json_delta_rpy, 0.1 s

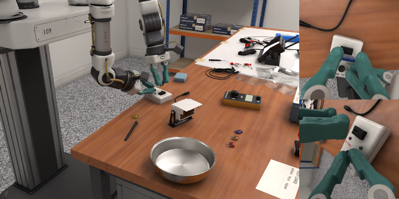R 399 92 41, 42 79 -46, 48 -62 -62, 0. L 439 101 76, 28 -9 -96, -31 -95 0, 18. Camera 867 -736 449, -45 79 -43, 87 50 0

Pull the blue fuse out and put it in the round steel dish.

{"left": {"position": {"x": 0.0, "y": 0.1, "z": 0.4}, "grip": 0.16}}
